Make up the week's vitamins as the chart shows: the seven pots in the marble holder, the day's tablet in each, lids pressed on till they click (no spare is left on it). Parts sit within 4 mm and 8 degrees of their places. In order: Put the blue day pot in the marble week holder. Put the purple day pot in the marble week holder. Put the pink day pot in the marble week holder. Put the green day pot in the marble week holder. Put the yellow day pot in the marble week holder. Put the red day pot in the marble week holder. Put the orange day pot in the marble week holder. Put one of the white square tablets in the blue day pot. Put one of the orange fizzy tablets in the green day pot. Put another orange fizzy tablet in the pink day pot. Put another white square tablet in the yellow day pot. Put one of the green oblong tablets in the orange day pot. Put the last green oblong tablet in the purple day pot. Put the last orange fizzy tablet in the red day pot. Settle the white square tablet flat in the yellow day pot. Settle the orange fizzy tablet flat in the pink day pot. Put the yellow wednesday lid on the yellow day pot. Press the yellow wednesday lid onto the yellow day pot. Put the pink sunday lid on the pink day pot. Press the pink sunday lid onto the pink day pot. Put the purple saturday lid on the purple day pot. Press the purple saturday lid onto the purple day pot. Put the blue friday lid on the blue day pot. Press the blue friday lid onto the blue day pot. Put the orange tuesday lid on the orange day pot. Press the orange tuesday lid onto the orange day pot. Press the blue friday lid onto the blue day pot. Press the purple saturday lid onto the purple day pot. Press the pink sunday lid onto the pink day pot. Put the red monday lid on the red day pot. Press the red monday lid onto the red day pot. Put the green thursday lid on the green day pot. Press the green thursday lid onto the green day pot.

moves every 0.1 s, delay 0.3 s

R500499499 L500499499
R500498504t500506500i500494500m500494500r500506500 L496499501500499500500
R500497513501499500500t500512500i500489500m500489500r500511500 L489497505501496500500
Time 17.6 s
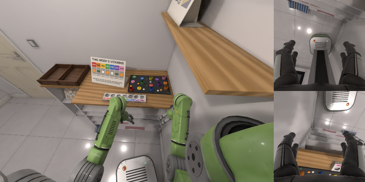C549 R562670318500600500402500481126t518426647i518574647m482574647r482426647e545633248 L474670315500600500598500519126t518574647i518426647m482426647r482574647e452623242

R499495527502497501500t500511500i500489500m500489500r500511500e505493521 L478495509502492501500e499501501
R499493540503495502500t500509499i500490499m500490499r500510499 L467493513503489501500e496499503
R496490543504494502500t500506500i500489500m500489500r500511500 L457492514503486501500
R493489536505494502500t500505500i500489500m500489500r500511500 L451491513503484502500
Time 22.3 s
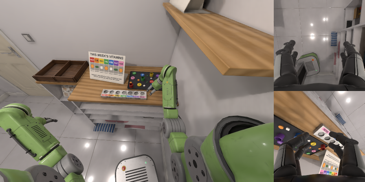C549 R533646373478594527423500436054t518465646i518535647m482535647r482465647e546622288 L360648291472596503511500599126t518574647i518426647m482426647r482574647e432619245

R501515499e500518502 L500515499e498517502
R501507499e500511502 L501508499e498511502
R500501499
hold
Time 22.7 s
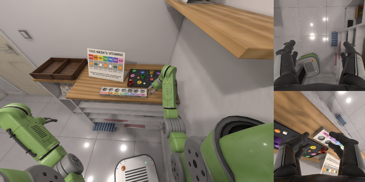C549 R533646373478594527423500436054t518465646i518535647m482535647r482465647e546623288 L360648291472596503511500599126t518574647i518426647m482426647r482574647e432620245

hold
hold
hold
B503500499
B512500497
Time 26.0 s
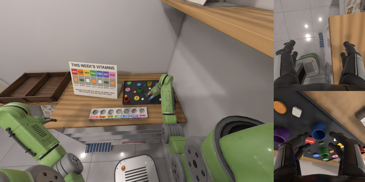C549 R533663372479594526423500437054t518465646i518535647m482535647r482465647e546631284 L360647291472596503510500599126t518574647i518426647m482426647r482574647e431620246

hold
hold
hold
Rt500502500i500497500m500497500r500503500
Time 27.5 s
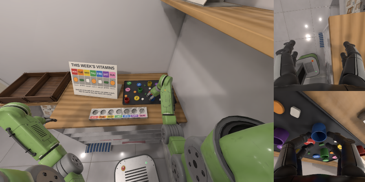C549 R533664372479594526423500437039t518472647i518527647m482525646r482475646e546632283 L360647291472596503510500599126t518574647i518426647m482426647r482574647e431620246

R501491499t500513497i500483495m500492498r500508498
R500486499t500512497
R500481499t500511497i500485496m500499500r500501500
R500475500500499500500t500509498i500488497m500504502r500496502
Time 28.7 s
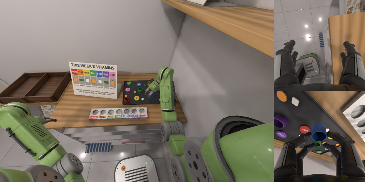C549 R525647367476594524430500429038t518473647i518527647m482519646r482481646e544625285 L360647291472596503510500599126t518574647i518426647m482426647r482574647e431620245

R456499471499489501500i500487496
R457499472500489501500i500488497m500497499 L501499499
R456500471500489501500t500507498i500490497m500501500r500499500
R458502472499489501500t500506498i500492498m500504501r500497501
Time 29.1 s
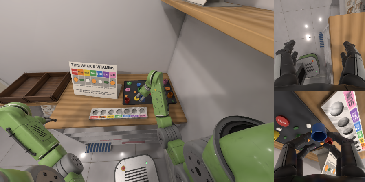C549 R506647356473594520442501419037t518473647i518526647m482518645r482482645e539626279 L360647291472596503510500599126t518574647i518426647m482426647r482574647e431620246

R462504475499490501500t500505499i500494499m500505502r500496502
R469508479500492501500t500504499m500504501r500496501
R477510484500493500500t500506499i500491498m500501500r500499500
R487507490m500499499r500501499
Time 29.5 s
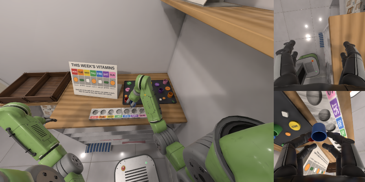C549 R490647345470594516453501412037t518473647i518526647m482515644r482484644e535627275 L360647291472596503510500599126t518574647i518426647m482426647r482574647e431619246

R494503495500498501500t500507498i500490497m500497499r500503499
R499501498
R500501499
hold
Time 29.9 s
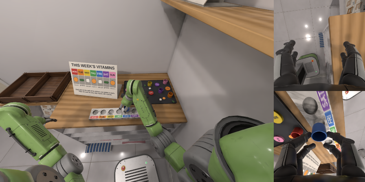C549 R477650337469594512464500407037t518473647i518526647m482519645r482481645e532629273 L360647291472596503510500599126t518574647i518426647m482426647r482574647e432619246

hold
R501499499
hold
hold
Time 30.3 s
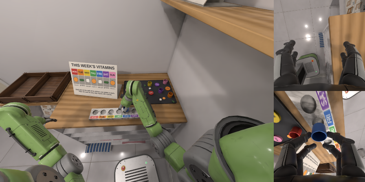C549 R476651337468594512465500406037t518473647i518526647m482517645r482483644e532630273 L360647291472596503510500599126t518574647i518426647m482426647r482574647e432619246

R501509500
R502518501
R502521501
R501519501
R501515500
R501510499
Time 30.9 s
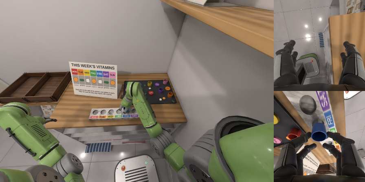C549 R476655337468594512465500406037t518473647i518526647m482517645r482483644e533632272 L360647291472596503510500599126t518574647i518426647m482426647r482574647e432620246

R501505499
R501502499
hold
hold
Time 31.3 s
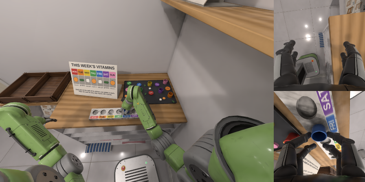C549 R476662338468594512465500406037t518473647i518526647m482517645r482483644e534634271 L360647291472596503510500599126t518574647i518426647m482426647r482574647e432619246

Rt500504499i500495499
Rt500499500i500499500
Ri500501500m500501500r500499500
Rt500498500i500502500m500502500r500498500
Rt500498500i500502500m500503500r500497500
Rt500497500i500503500m500504500r500496500
Rt500492500i500508500m500514501r500486501
Rt500495500i500506500m500514502r500486502
Rm500512502r500488502
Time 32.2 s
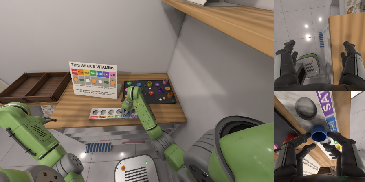C549 R476662338468594512465500406042t518470647i518529647m482519645r482481644e534635270 L360647291472596503510500599126t518574647i518426647m482426647r482574647e432620246

hold
R501493499m500503500
R501483499r500498500e498490503 Le500501500
R504473501500501500500
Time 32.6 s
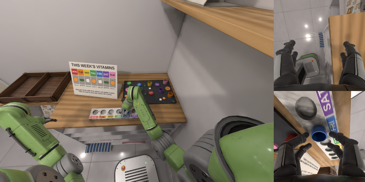C549 R476662338468594512465500406054t518465647i518535647m482533647r482467646e534635270 L360647291472596503510500599126t518574647i518426647m482426647r482574647e432619246

R510466506500505500500m500501500
R521471513500510501500
R533483522500513501500
R541495527501515501500
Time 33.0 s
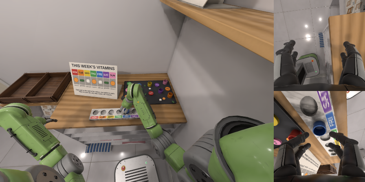C549 R477655338468594513463500407054t518465647i518535647m482534646r482465647e533632271 L360648291472596503510500599126t518574647i518426647m482426647r482574647e432621246

R544499529501516501500
R545499529501516501500
R544499529501516501500
R544500528502516501500
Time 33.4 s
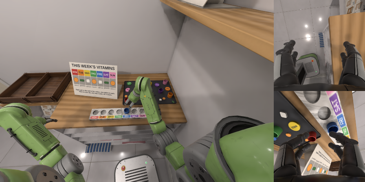C549 R491649348469593519446500416054t518465647i518535647m482535646r482465646e535630275 L360648291472596503510500599126t518574647i518426647m482426647r482574647e431621246

R544500528502516501500
R544499528502516500500
R543499528501516500500
R544499528501516500500
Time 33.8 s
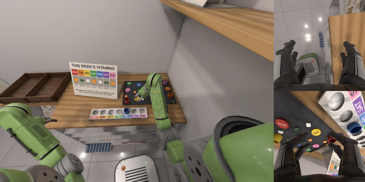C549 R510649361473592527428499431054t518465647i518535647m482535646r482465646e540630278 L360648291472596503510500599126t518574647i518426647m482426647r482574647e431621246

R544499528502516500500
R544499528502516500500
R544499528502516500500
R543501527502515500500
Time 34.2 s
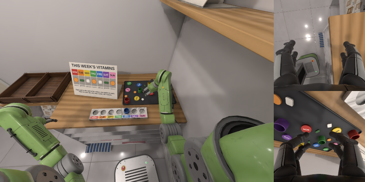C549 R528649373479592534414499449054t518465647i518535647m482535646r482465646e544630284 L360648291472596503510500599126t518574647i518426647m482426647r482574647e431621246

R541505526503515500500
R536507522503514500500
R529508517502511500500
R519506511501508500500
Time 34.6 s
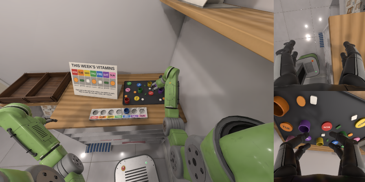C549 R544649384486591539406499467054t518465647i518535647m482535646r482465646e549628292 L360648291472596503510500599126t518574647i518426647m482426647r482574647e431621246

R508503505
R502500501
hold
hold
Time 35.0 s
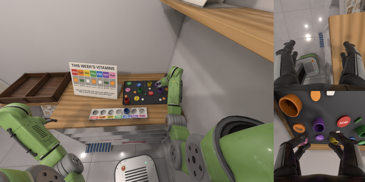C549 R557652392492590542401499483054t518465647i518535647m482535646r482465646e552628296 L360648291472596503510500599126t518574647i518426647m482426647r482574647e431621245

R500503500501503500500
R501508501501506500500
R501513502500509500500
R501516504500509499500
R501519504500506499500
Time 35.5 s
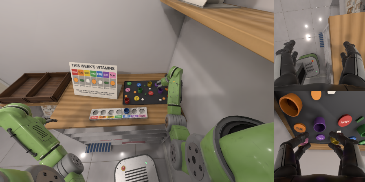C549 R558653393493590543401500485054t518465647i518535647m482535646r482465646e552628296 L360648291472596503510500599126t518574647i518426647m482426647r482574647e431621245

R501520504
R500514502
R500507501
hold
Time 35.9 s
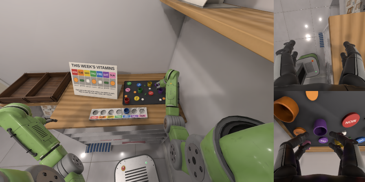C549 R558660394499590543400500496054t518465647i518535647m482535646r482465646e551630295 L360648291472596503510500599126t518574647i518426647m482426647r482574647e431621245

hold
hold
Rt500506500i500494500m500495500r500505500
Rt500511500i500489500m500489500r500511500
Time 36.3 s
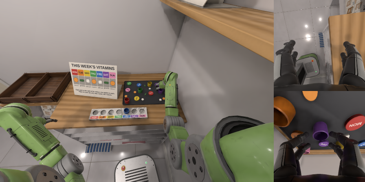C549 R558664395499590543400500496054t518465647i518535647m482535646r482465646e551631295 L360648291472596503510500599126t518574647i518426647m482426647r482574647e431621245

Rt500504499i500495499m500495499r500505499
Rt500501500i500499500m500499500r500501500
Rt500501500i500499500m500497500r500503500
Rt500504500i500495500m500496500r500505500
Rt500508498i500489497m500489498r500511498
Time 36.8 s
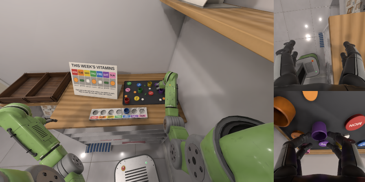C549 R558664395499590544400501496040t518472647i518528647m482528646r482472646e551631295 L360648291472596503510500599126t518574647i518426647m482426647r482574647e431621245

Rt500511497i500484495m500486496r500514496
R500497499
R500494499t500512497i500483496m500491498r500509498
R500489499i500484496m500496499r500504499
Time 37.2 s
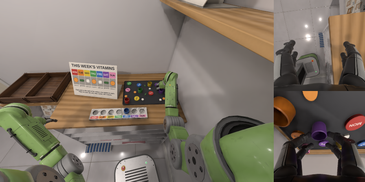C549 R558664395499590544400500496038t518473647i518527647m482524646r482476646e551631295 L360648291472596503510500599126t518574647i518426647m482426647r482574647e431621245

R501483499i500485496m500499500r500501500
R500477499t500509498i500487497m500503501r500497501
R500473499500498501500t500507499i500490498m500506502r500494502
R495473495500493500500t500506499i500492498m500507502r500493502
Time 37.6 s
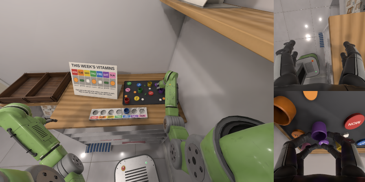C549 R558662395499590544400501496036t518474646i518526646m482511643r482489643e551631295 L360648291472596503510500599126t518574647i518426647m482426647r482574647e431621245

R488475489500486500500t500505499i500493499m500506502r500493502
R479482481500481500500t500504499i500494499m500505502
R471490474500479500500m500503501
R464497468499478500500t500505499i500492498m500501500
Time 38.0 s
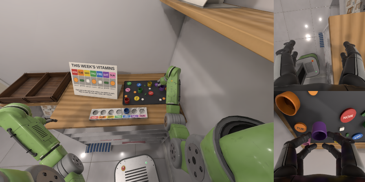C549 R557652395497590544400500492037t518474647i518526647m482516644r482484644e551627297 L360648291472596503510500599126t518574647i518426647m482426647r482574647e431621245

R461499466499477500500i500491498m500499500r500501500
R460500466499476501500t500506498m500498499r500502499
R459500465500476501500i500490497m500498499
R460500465500476501500
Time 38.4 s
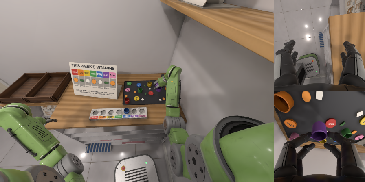C549 R545647385485590541407501464037t518473647i518527647m482520646r482480645e549628292 L360648291472596503510500599126t518574647i518426647m482426647r482574647e431621245

R460500465499476500500t500507499m500499500r500501500
R461500465499477500500t500509498i500488497m500496499r500504499
R461500464499477500500t500511497i500486496m500495498r500505498
R461500464499476501500t500509497i500487497m500497499r500503499
